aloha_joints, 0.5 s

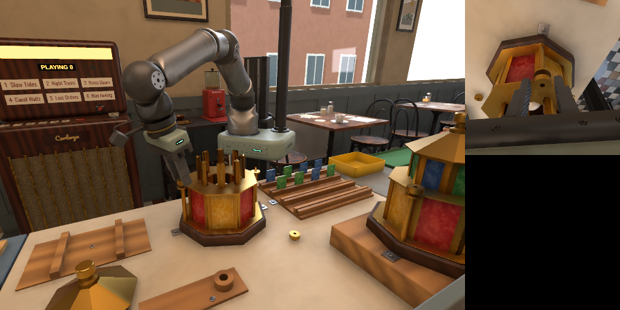R joints -17 56 -16 55 20 85 -160, 657 136 136, -26 9 -96, -32 -95 0, 32. Torso joints 535. Base. Camera 1059 485 362, -84 -45 -32, -46 89 -2
[-0.296, 0.983, -0.279, 0.961, 0.348, 1.487, -2.784, 0.29, 0.535, 0.000, 0.000, 0.000]

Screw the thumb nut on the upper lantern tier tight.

[-0.371, 0.870, -0.316, 1.178, 0.303, 1.225, -2.780, 0.29, 0.535, 0.000, 0.000, 0.000]
